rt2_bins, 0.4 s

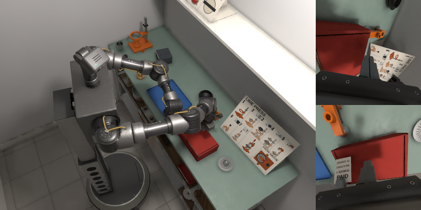R 632 -123 148, -1 6 -100, 24 -97 -6, 0. L 584 -55 163, 76 0 -65, 65 17 75, 0. Base. Camera 137 -813 1531, 16 56 -81, 96 -27 0

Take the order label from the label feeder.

0 128 128 128 128 128 128 255 121 75 94 134 106 128 255 128 128 128
